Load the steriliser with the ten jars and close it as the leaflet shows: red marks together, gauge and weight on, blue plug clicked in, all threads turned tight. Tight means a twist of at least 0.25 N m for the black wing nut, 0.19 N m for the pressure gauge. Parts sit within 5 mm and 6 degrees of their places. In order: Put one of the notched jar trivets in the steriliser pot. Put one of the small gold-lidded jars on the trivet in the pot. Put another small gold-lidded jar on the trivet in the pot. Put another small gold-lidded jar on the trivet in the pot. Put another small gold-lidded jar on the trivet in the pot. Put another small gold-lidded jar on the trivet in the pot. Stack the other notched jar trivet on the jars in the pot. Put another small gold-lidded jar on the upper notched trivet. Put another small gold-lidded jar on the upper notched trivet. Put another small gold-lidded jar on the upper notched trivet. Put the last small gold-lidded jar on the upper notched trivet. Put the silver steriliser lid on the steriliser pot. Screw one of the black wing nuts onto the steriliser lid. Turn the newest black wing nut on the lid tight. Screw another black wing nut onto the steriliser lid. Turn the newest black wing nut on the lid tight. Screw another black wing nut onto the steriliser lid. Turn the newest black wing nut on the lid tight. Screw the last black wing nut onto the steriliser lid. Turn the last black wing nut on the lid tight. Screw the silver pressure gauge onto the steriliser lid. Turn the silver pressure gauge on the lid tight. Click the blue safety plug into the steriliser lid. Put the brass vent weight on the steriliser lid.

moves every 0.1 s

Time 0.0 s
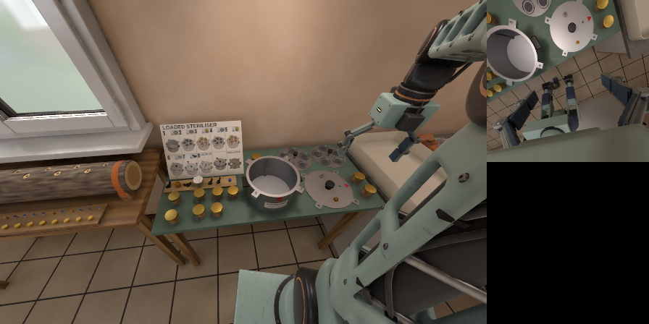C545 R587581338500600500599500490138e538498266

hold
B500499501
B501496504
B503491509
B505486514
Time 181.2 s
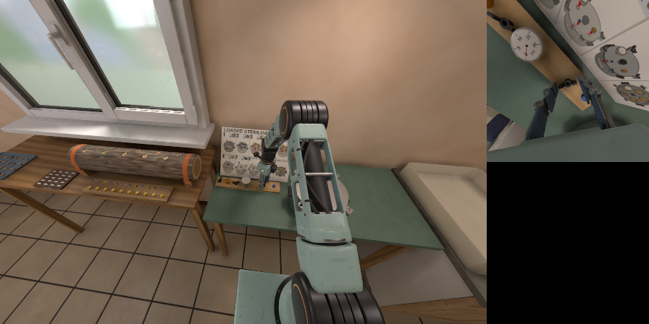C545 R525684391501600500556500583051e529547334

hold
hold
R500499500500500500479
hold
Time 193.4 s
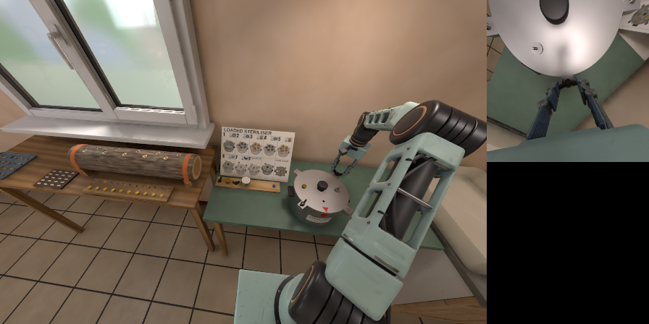C545 R614648384500600500435500576040e582540312

R500500500499553500500
R500500500499559500500
R500500499500560500500
R500500499499559500500
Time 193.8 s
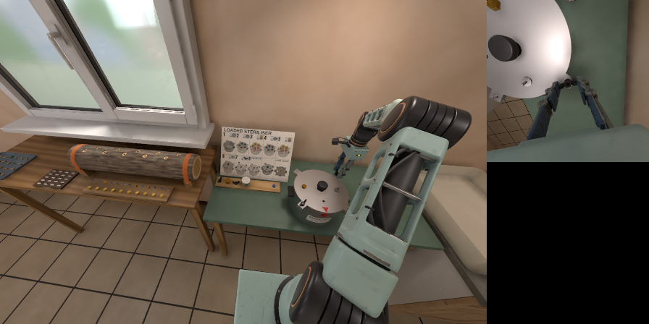C545 R614648384500600500518500598040e577539315

R500500499499559500500
R500500499499559500500
R500500499499559500500
R500500499499559500500e484501511
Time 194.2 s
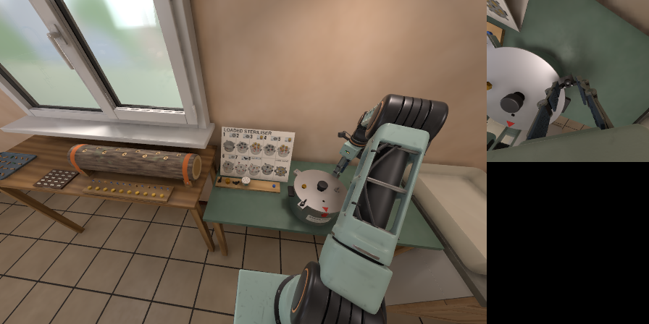C545 R614648384500600500588500547040e571538318

R500500499499559500500
R500500499499558500500
R500500499499559501500
R500500499500559501500
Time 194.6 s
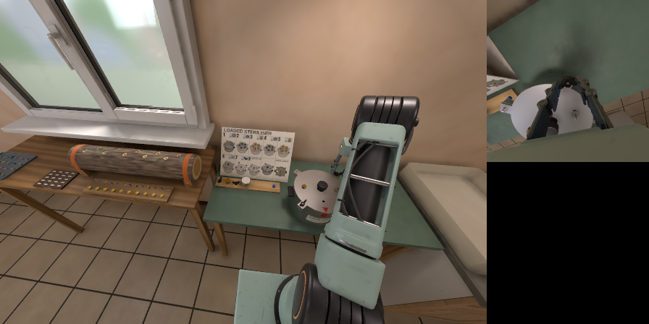C545 R614649384501600500592499461040e565539323

R500500499500559501500
R500500499500558501500
R500500499500558501500
R500500499500559500500
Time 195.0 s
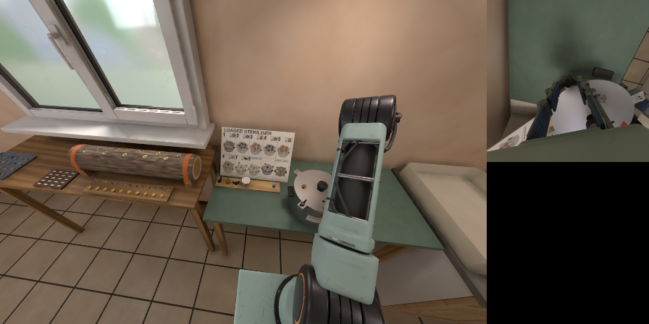C545 R614649384500600500527500404040e559541326

R499500499500559500500e486507509
R500500499500559500500
R499500499500559500500
R499500499500559500500
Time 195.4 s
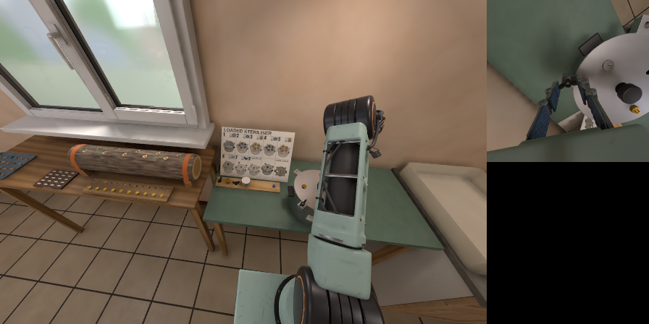C545 R614648384500600500442500419040e554544329

R499500499500559500500
R499500499500559500500
R500500500500559500500
R499500500499559500500e489512508
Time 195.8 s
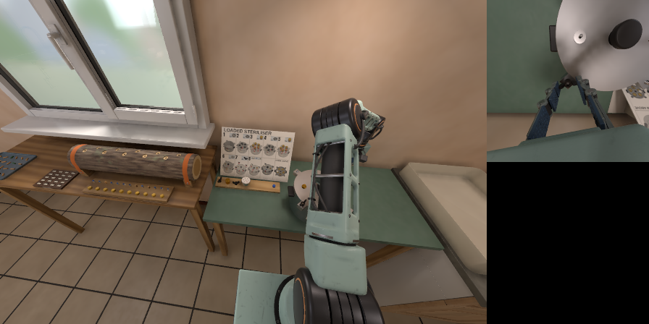C545 R614648384500600500400500496040e550548332

R499500500499558500500
R499500499500558500500
R500500499500545500500
R500500500499521501500
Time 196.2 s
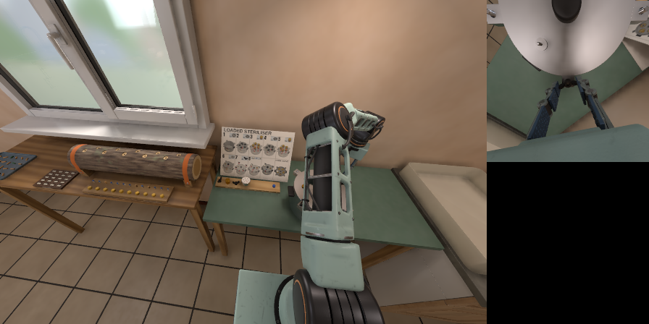C545 R614648384500600500423500563040e546552335

hold
R499500499500501500500
hold
hold
hold
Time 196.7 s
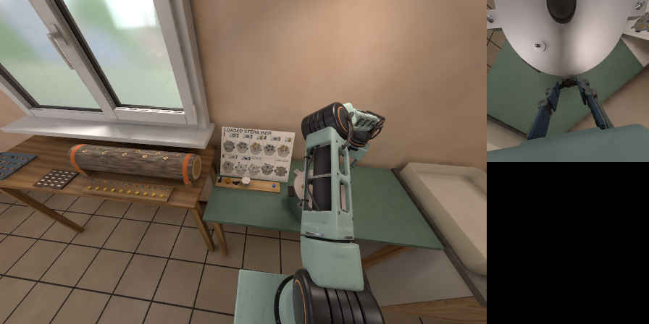C545 R614648384500600500424500565040e546552335

R500500500500500500510
hold
hold
hold
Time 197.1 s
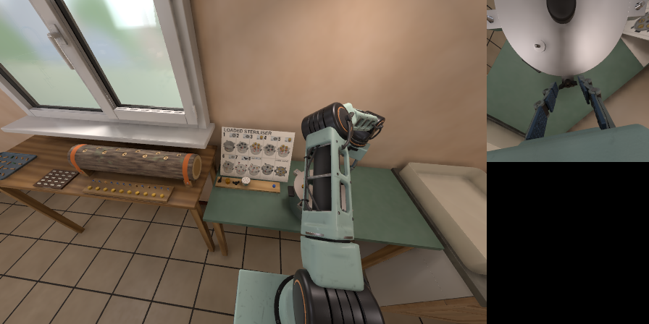C545 R614648384500600500424500565051e546552335

R500500500500486500500
R500500500500462500500
R500500499500447500500e506493496
R500499500500442500500
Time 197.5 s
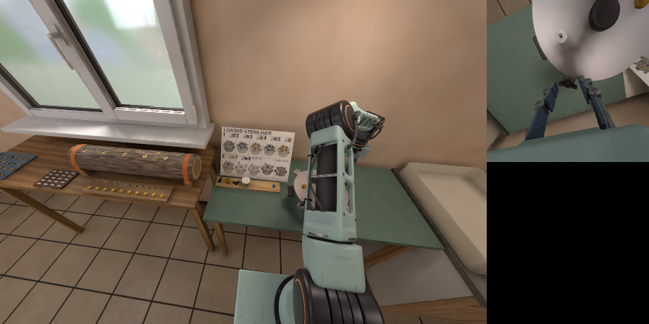C545 R614648384500600500401500511051e548550334

R500500500500441500500
R500500500500442500500
R500500500500442500500
R500500500500441500500
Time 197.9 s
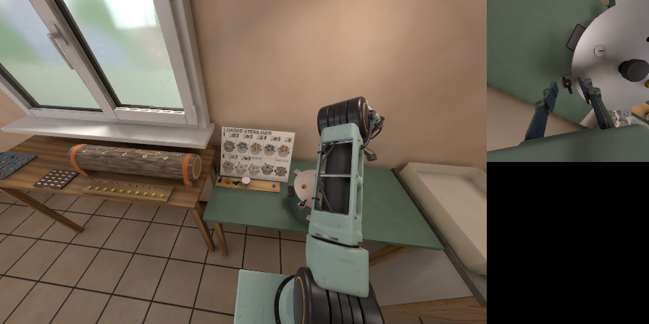C545 R614649384500600499429500429051e552546331

R500499500500441500500
R500499500500441501500e510494494
R500500500500441501500
R500501500500442500500
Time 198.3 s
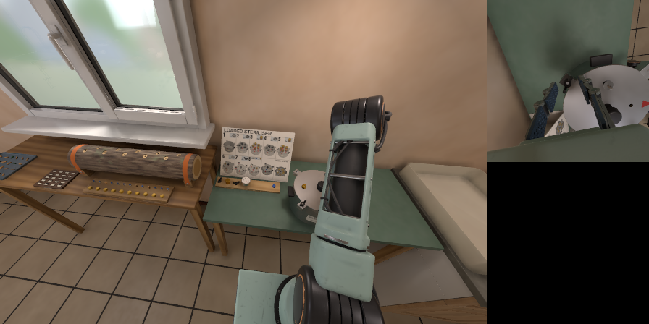C545 R614649384500600499512499401051e557543328

R500500500500441500500
R500499500500442500500
R501499500500442500500
R500500500500441500500
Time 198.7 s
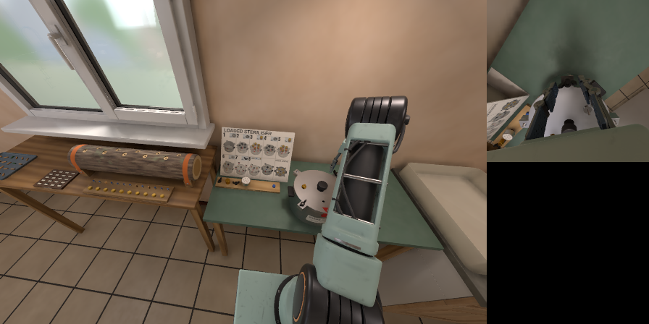C545 R614649384501600499585499447051e562541324

R500500500500441500500
R500500500500442500500
R500500500500442501500
R500500500500442501500
